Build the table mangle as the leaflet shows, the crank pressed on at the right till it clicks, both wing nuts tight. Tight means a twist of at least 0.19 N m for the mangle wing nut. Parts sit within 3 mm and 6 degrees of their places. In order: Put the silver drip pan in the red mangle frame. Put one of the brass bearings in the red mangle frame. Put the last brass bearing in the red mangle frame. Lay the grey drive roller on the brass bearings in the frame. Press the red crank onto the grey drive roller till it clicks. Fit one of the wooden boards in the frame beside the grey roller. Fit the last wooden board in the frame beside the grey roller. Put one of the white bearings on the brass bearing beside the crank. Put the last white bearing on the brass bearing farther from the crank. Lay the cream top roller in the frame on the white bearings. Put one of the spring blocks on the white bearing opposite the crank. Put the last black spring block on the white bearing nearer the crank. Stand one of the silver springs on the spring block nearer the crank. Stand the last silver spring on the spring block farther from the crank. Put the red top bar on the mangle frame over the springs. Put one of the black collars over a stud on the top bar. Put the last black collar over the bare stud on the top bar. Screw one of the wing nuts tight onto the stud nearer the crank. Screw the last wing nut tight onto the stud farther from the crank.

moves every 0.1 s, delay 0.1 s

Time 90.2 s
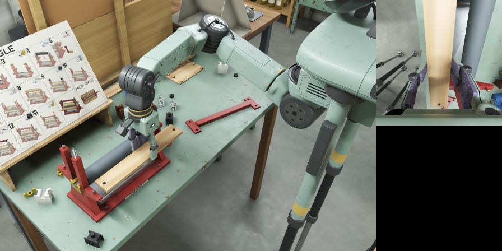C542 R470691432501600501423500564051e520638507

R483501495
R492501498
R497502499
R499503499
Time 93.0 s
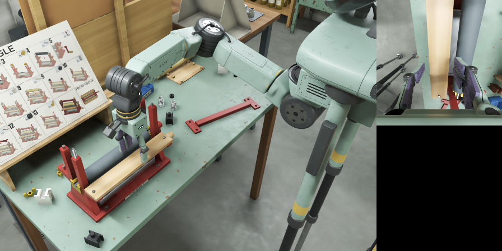C542 R466687431500600500423500564066e518636503

hold
R500498500
hold
hold
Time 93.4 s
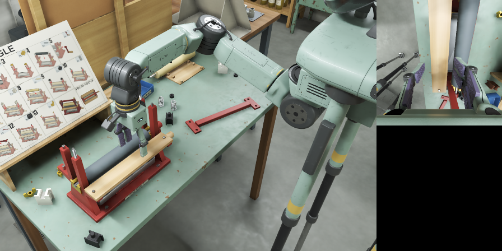C542 R466684431501600501423500564066e518635503

B503502500
B512506500
B524512500
B537518500
B546523500
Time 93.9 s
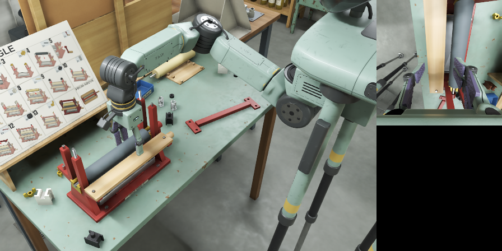C542 R459684432500600501423500564066e508635505

B552527501
R499500500 B556529501
B555528500
B553526500
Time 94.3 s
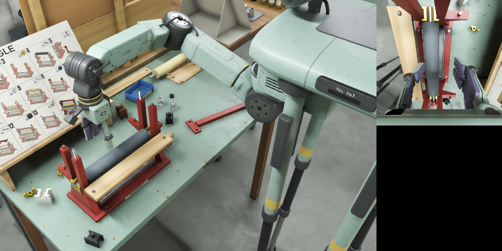C542 R434684438501600501423500564066e483635511

B546522500
B536518501
B526513500
B513507500
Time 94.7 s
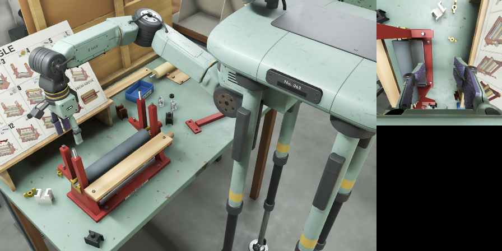C542 R413684443501600500423500564066e465635515

hold
hold
hold
hold
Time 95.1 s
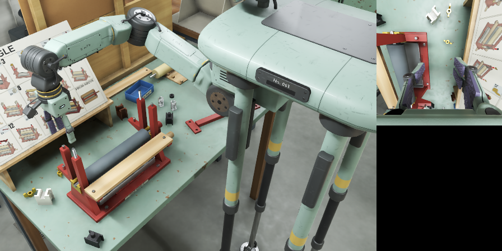C542 R412684443501600501423500564066e464635515

hold
hold
R501500501
R504501504
R509501509
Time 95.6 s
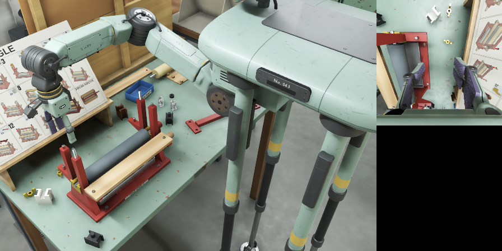C542 R412684443501600501423500564066e464635516

R517502518
R525503527
R532505534
R537505539
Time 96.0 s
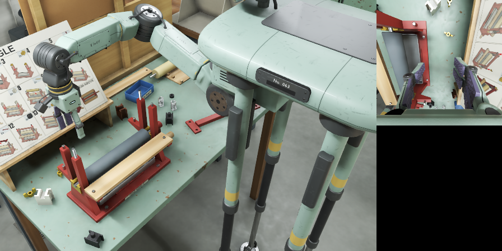C542 R420685452500600501423500564066e473636527

R540506542
R539506541
R539506542
R539505541
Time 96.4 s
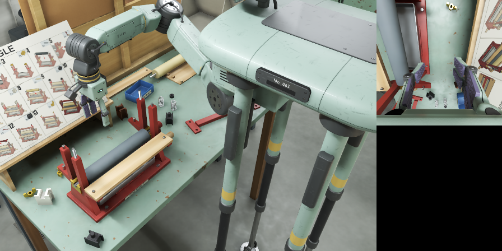C542 R436688470500600500423500564066e492638544

R539505541500500499500
R538506541e552516525
R537506541e553518521
R533506542e558508515
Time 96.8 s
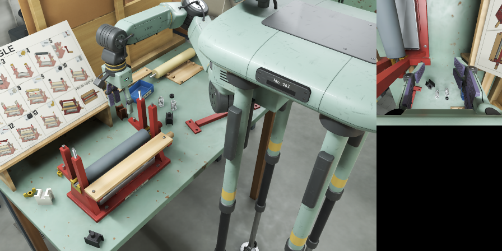C542 R452690487499600500423500564066e514644555

R524508545e556499508
R512510546
R499512549
R489513551
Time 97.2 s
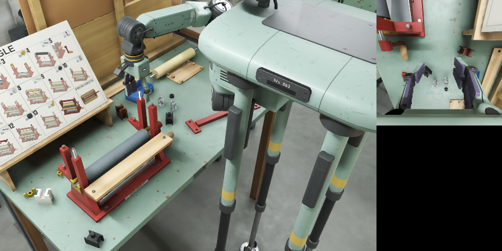C542 R460694506500600500423500563066e534648559

R483513552
R481514553
R481514552
R481514552501500501500
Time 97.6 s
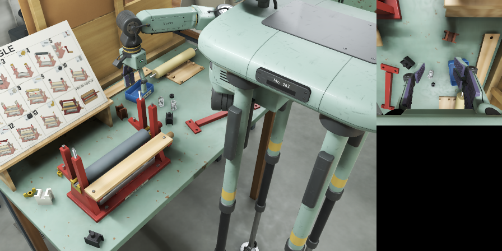C542 R453700528501600499423501563066e536654560

R481514551
R481514551
R481513552
R481513552
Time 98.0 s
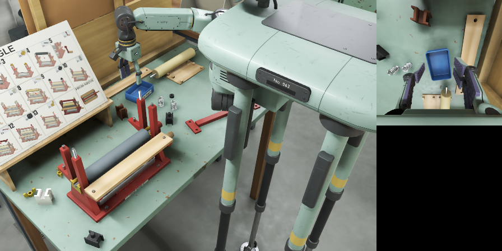C542 R445706550501600499423501563066e533657560

R482513547
R484511540
R489508528
R493504517
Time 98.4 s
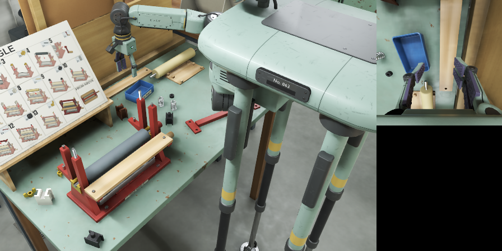C542 R438711568501600499423501564066e527660560

R496501508
R498500503
hold
hold
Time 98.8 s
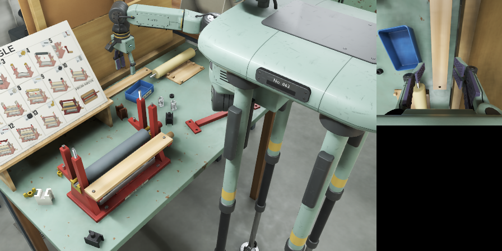C542 R437711572500600500423500563066e526660560

hold
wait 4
R500503499
R499507499
R499514499
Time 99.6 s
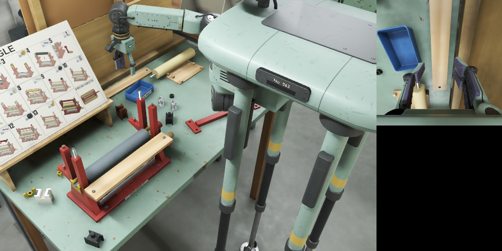C542 R437713571500600500423500563066e526660560

R498519499
R497521498
R497520498
R499520499
